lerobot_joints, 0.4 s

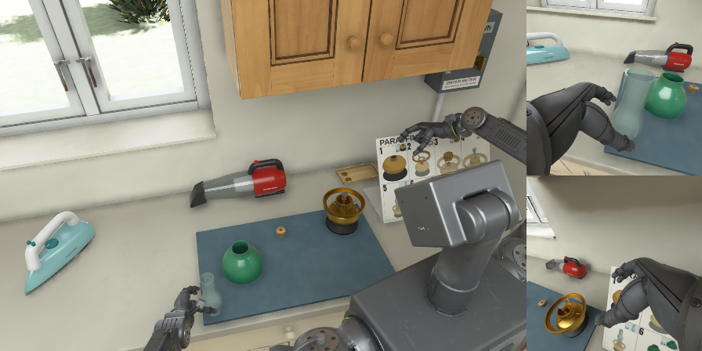R joints 108 78 -105 80 128 -48 15, 571 -412 306, 12 69 -71, 98 -18 -1, 67, tips 12 0 104, 20 79 106, 5 79 105, -8 34 55, -18 33 50. L joints 67 84 -101 107 82 -4 53, 487 326 86, 19 -68 -71, -96 -27 0, 74, tips 13 3 105, 20 -82 105, 5 -84 105, -8 -34 56, -18 -33 50. Torso joints 838. Base. Camera -164 398 1030, 71 -30 -63, -42 -90 -5
{"right_j1.pos": 107.7, "right_j2.pos": 78.3, "right_j3.pos": -105.1, "right_j4.pos": 80.4, "right_j5.pos": 128.2, "right_j6.pos": -47.5, "right_j7.pos": 14.8, "right_grip.pos": 83, "right_thumb_x.pos": 12.3, "right_thumb_y.pos": -0.4, "right_thumb_z.pos": 104.2, "right_index_x.pos": 19.9, "right_index_y.pos": 79.0, "right_index_z.pos": 105.6, "right_middle_x.pos": 5.2, "right_middle_y.pos": 78.9, "right_middle_z.pos": 105.4, "right_ring_x.pos": -8.2, "right_ring_y.pos": 33.8, "right_ring_z.pos": 55.4, "right_little_x.pos": -18.2, "right_little_y.pos": 33.1, "right_little_z.pos": 49.7, "left_j1.pos": 67.2, "left_j2.pos": 84.1, "left_j3.pos": -100.9, "left_j4.pos": 106.9, "left_j5.pos": 81.7, "left_j6.pos": -3.5, "left_j7.pos": 53.4, "left_grip.pos": 91, "left_thumb_x.pos": 12.7, "left_thumb_y.pos": 3.1, "left_thumb_z.pos": 104.8, "left_index_x.pos": 19.9, "left_index_y.pos": -82.3, "left_index_z.pos": 105.2, "left_middle_x.pos": 5.0, "left_middle_y.pos": -83.8, "left_middle_z.pos": 105.4, "left_ring_x.pos": -8.0, "left_ring_y.pos": -33.5, "left_ring_z.pos": 55.7, "left_little_x.pos": -17.9, "left_little_y.pos": -32.7, "left_little_z.pos": 49.8, "t1.pos": 838.2, "forward.pos": 0.0, "left.pos": 0.0, "turn_left.pos": 0.0}

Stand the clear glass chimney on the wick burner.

{"right_j1.pos": 108.2, "right_j2.pos": 78.3, "right_j3.pos": -105.2, "right_j4.pos": 80.4, "right_j5.pos": 128.1, "right_j6.pos": -47.8, "right_j7.pos": 15.0, "right_grip.pos": 83, "right_thumb_x.pos": 12.2, "right_thumb_y.pos": -0.4, "right_thumb_z.pos": 104.2, "right_index_x.pos": 20.3, "right_index_y.pos": 79.3, "right_index_z.pos": 105.7, "right_middle_x.pos": 5.1, "right_middle_y.pos": 79.6, "right_middle_z.pos": 105.5, "right_ring_x.pos": -8.2, "right_ring_y.pos": 34.1, "right_ring_z.pos": 54.9, "right_little_x.pos": -18.1, "right_little_y.pos": 33.1, "right_little_z.pos": 49.7, "left_j1.pos": 46.6, "left_j2.pos": 80.3, "left_j3.pos": -80.4, "left_j4.pos": 106.5, "left_j5.pos": 40.3, "left_j6.pos": -6.0, "left_j7.pos": 92.6, "left_grip.pos": 91, "left_thumb_x.pos": 12.7, "left_thumb_y.pos": 3.2, "left_thumb_z.pos": 104.3, "left_index_x.pos": 19.9, "left_index_y.pos": -82.4, "left_index_z.pos": 105.2, "left_middle_x.pos": 5.0, "left_middle_y.pos": -82.0, "left_middle_z.pos": 105.4, "left_ring_x.pos": -8.0, "left_ring_y.pos": -33.6, "left_ring_z.pos": 55.8, "left_little_x.pos": -17.4, "left_little_y.pos": -32.7, "left_little_z.pos": 49.4, "t1.pos": 836.2, "forward.pos": -0.2, "left.pos": 0.2, "turn_left.pos": 0.0}
